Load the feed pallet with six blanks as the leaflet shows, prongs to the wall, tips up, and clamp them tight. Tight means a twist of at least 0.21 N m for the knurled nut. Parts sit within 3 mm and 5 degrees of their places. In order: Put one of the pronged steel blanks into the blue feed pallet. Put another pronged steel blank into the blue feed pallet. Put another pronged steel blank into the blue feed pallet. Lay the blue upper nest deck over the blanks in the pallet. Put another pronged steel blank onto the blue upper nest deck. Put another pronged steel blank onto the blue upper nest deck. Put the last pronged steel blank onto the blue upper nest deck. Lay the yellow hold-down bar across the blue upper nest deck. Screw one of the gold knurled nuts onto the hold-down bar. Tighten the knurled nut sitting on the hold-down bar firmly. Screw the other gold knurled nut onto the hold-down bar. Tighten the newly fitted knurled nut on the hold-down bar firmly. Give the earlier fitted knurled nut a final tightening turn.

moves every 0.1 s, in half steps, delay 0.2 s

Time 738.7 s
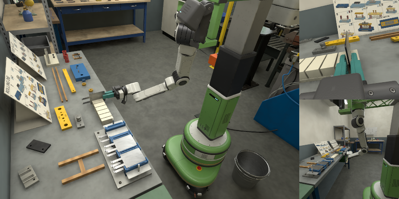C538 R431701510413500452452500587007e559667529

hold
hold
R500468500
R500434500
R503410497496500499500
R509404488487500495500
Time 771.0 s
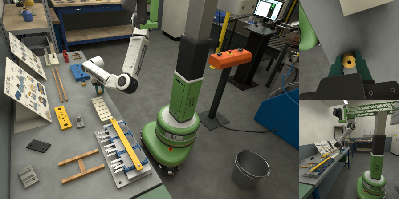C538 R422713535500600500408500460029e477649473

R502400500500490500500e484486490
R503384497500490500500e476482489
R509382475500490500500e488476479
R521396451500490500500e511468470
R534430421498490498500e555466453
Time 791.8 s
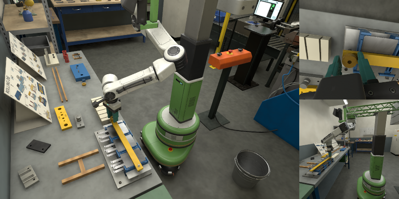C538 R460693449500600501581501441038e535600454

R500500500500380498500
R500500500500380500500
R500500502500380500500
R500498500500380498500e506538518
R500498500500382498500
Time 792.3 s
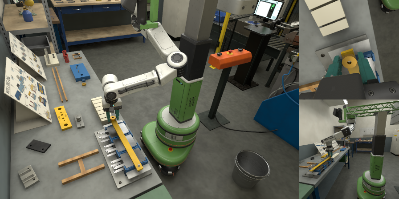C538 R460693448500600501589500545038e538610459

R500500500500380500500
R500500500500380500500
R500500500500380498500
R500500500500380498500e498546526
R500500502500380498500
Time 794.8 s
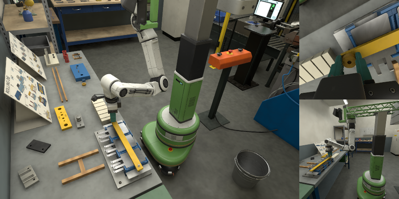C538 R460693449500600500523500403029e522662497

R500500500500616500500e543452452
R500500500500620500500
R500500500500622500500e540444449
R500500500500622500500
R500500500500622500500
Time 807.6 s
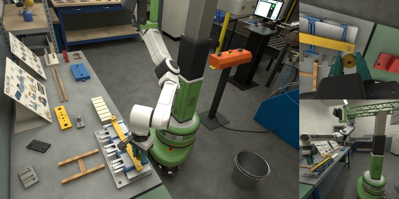C538 R500679377500600500580500441029e527617456

R496548501
R498544502
R500534500
R500522500
R500516500
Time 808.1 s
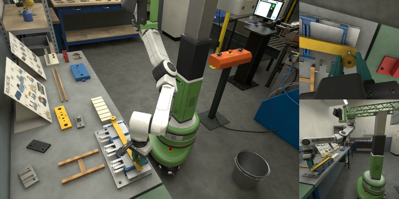C538 R499688377500600500580500440029e524620456

R500512500
R500506500
hold
hold
R500502502500548500500
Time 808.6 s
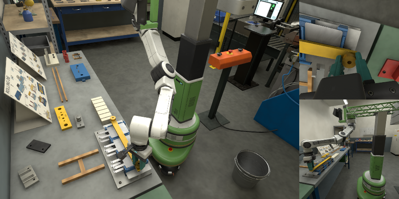C538 R499692377500600500580500440029e522621456

R500502502500596500500e503492497
R500502502500618500500
R500502502500620500500
R500502502500620500500
R500502502500618500500
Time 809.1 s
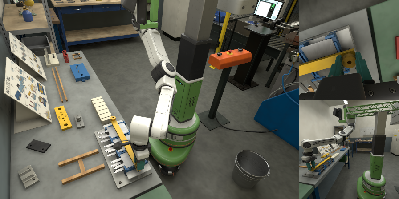C538 R499692377500600500527500404029e523620456

R500502502500618500500e505490497
R500502502500620500500
R500502502500620500500
R500502502500618500500
R500502502498618500500
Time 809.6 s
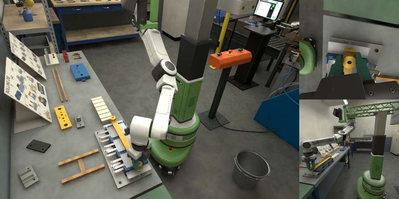C538 R499692377500600500427500431029e523618455

R500502502498620500500e506494499
R500502502500620500500
R500502502500618498500
R500502502500618498500
R500502502500620500500
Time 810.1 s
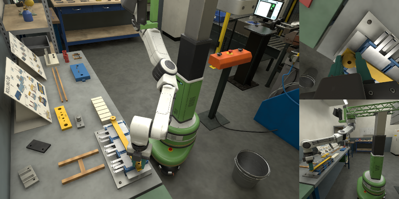C538 R499692377499600500405500532029e524617455

R500502502500620500500
R500502502498618498500e504492499
R500502502498618500500
R502502502500620500500
R502500502500620500500
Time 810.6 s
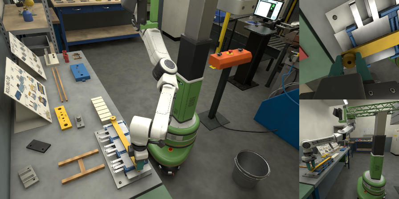C538 R499692377500600500484500599029e524616454

R500500502498618500500
R500500502498618500500
R500500502500618500500e501492496
R500500502500620500500
R500500502500612500510
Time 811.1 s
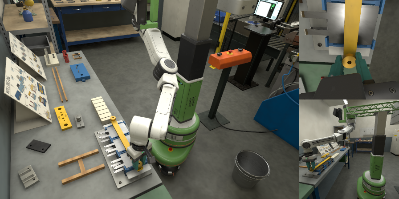C538 R499692377500600500580500560029e524616454

R500500502500570500509
R500500502500526500500
hold
R500500500500500500500
hold
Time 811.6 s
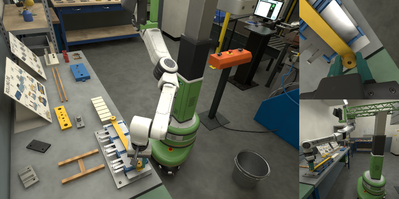C538 R499692377500600500600500500036e524615454

hold
hold
R500498500500454500500
R500500500500406500500
R500500502500386500500e502500500
R500500502500386500500
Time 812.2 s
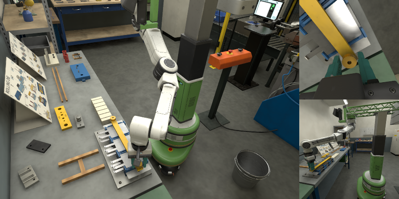C538 R499692377500600500597500522038e524615454

R502498500500386500500
R500500500502386500500
R500500500500386500500
R500500500500386500500e500500500
R500498500500384500500
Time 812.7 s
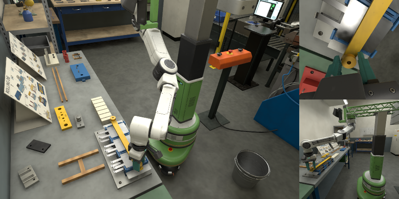C538 R499693377500600500530500595038e524616454

R500498500500384500500
R500500502500386500500
R502500500500386500500e500500500
R500498500500386502500
R500498500500386502500
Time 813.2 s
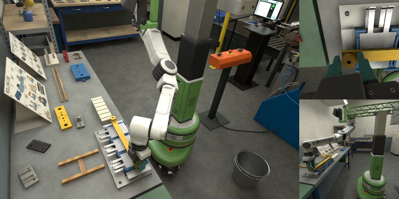C538 R499693377500600500432500573038e524617455

R500500502502384500500
R498500500502384500500
R500500500500386500500e498500500
R502498500500386500500
R500498500500386500500
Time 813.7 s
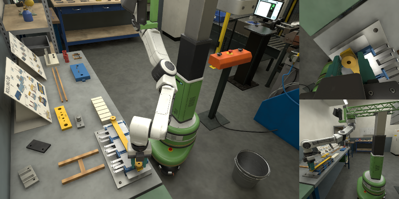C538 R499693377500600500403500477038e523618455

R500500502500386500500
R500500502500386500500
R500500500500384500500e500502500
R500500500500384502500
R500498500500386500500
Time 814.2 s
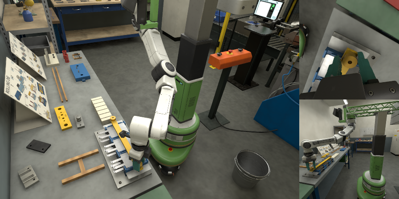C538 R499693377500600500471500404038e523620455

R500498500500386500500
R500498500500386500500e498502502
R500500500500386500500
R500500500500394500462
R498502502500432500500
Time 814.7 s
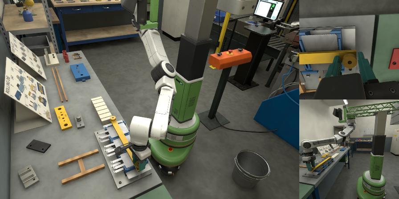C538 R499692377500600500568500427038e523621456

R500500500500474500500
R500498500
hold
hold
R500498500500508500500
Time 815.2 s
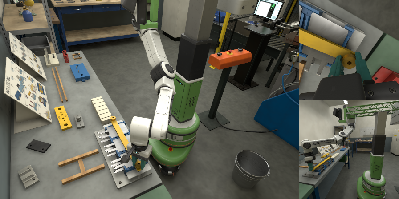C538 R499693377500600500592500460029e522622456

R500498500500546500500
R500498500500588500500e505490497
R500498500500610500500
R500498500500614500500
R500498502500614500500
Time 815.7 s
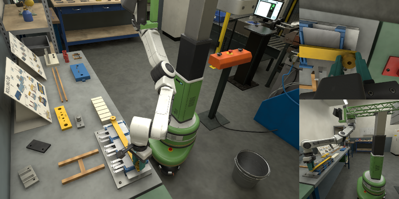C538 R499693377500600500567500426029e522621456

R498498502500614500500
R498498502500614500500e504492499
R500498502500616500500
R500498502500616500500
R500498502500614500500
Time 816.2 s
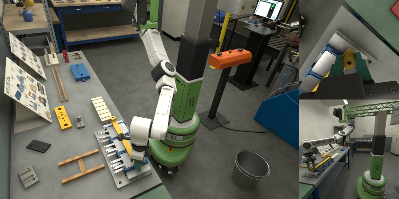C538 R500693377500600500470500405029e523619455

R500498502500614500500e504492499
R500498502500614500500
R500498502500614500500
R499498504500614500500
R499498504500614500500
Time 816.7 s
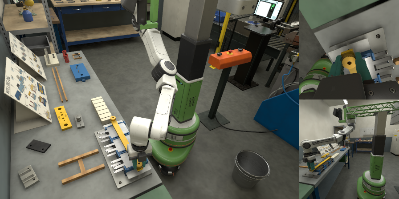C538 R499693377500600500402500479029e523618455

R499498504500614500500e504492499
R500498502500614500500
R502498502500614500500
R502498502500616500500
R502498502500616500500
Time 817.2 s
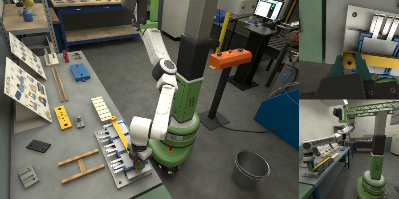C538 R499693377500600500432500574029e523617454

R502498502500614500500e506492499
R502498502498614500500
R502498502498614500500
R502498502498614500500
R502498502500614500500
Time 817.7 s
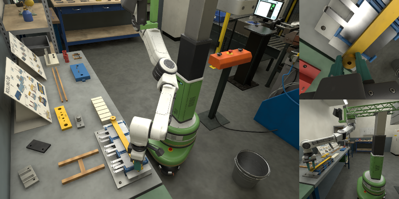C538 R499693377500600500530500595029e524616454

R500498500500614500500
R500498500500614500500e500490498
R500498500500608500510
R500498500500568500509
R500498500500526500500
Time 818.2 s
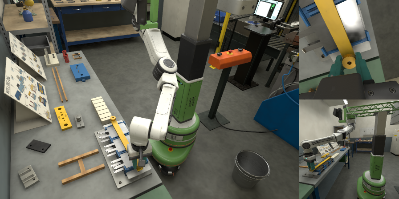C538 R499693377500600500597500522029e524615454

hold
hold
hold
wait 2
R500500502500454500500
R500500502500406500500
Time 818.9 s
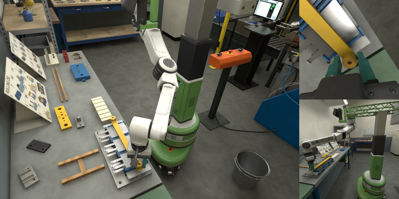C538 R499693377500600500600500502038e524614453

R502500500500386500500
R500500500500386500500e502500502
R500500500500386500500
R500498500500386500500
R500500502500386500500
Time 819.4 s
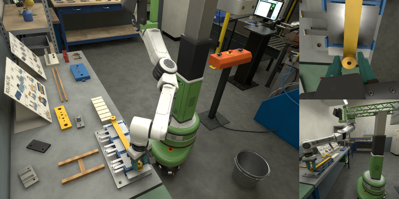C538 R499693377500600500565500576038e524615454

R500500500500386500500
R500498500500386500500e500498500
R500498500500386500500
R500498500500386500500
R500500500500386500500
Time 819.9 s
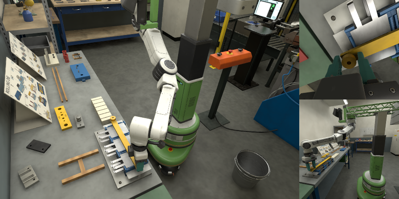C538 R499693377500600500467500594038e524616454

R500500502500386500500
R500500502502386500500e500500502
R500500500502386502500
R500498498500386500500
R500500500500386500500
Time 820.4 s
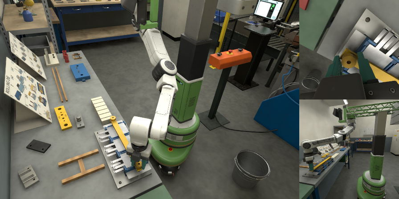C538 R499693377500600500402500519038e524618455

R500498500500386500500e502502502
R502498502500384500500
R502498500500384500500
R500500500500386500500
R498500500500386500500e498502502
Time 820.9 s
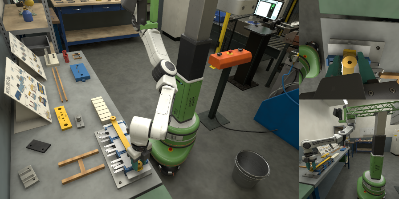C538 R499693377500600500435500424038e523619455

R500500502500386500500
R500498500500386502500
R500500500500386502500
R500500500500386500500e498502502
R500500502500386500500
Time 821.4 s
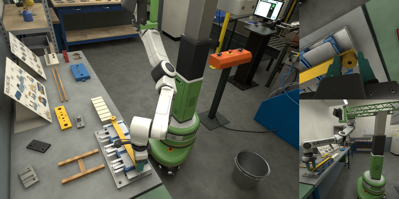C538 R499693377499600500533500406038e523620456

R500498500500394500463
R500500500500432500500
R500500500500474500500
hold
R500498500
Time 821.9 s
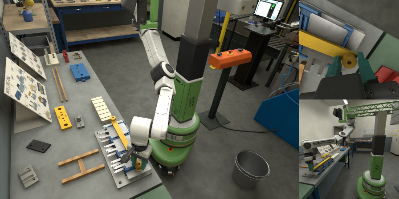C538 R499693377500600500592500460036e522622456

hold
R500498500500508500500
R500498500500546500500
R500498500500588500500e505490497
R500498500500610500500
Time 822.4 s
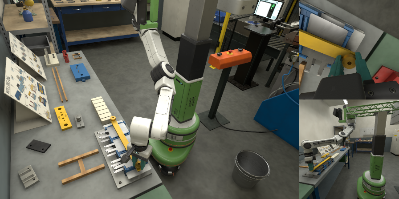C538 R499693377500600500589500455029e522622456

R500498500500614500500
R498498502500614500500
R498498502500614500500
R498498502500616500500e503490497
R500498502500616500500
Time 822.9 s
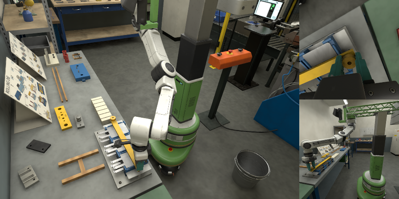C538 R500693377500600500511500401029e523620455

R500498502500614500500
R500498502498614500500
R500498502498614500500
R499498504500614500500e504492499
R499498504500614500500
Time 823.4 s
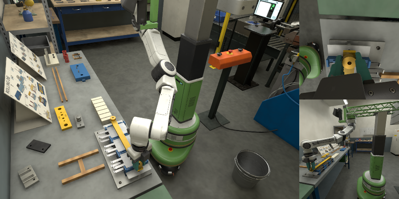C538 R499693377500600500419500441029e523619455

R499498504500614500500
R499498504500614500500
R499498504500614500500
R501498504500614500500e505494497
R502498502500614498500
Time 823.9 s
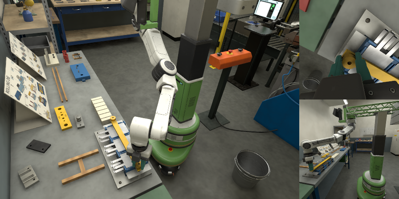C538 R499693377499600499408500540029e523618455

R502498502500614498500
R502498502500614500500
R502498502498616500500
R502498502498616500500e508492500
R502498502498614500500
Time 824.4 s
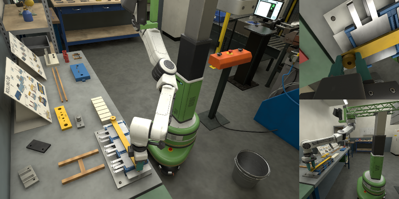C538 R499693377499600500488500599029e523617454

R502498502498614500500
R502498500498614500500
R502498500498614500500
R500498500498614500500
R500498500498606500510e504492499
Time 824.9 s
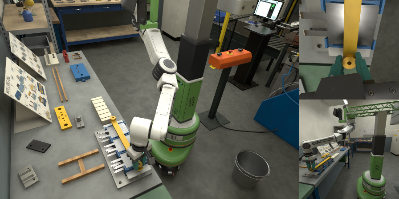C538 R499693377500600500580500560029e523615454

R500498500498568500509
hold
R500498500500504500500
hold
hold
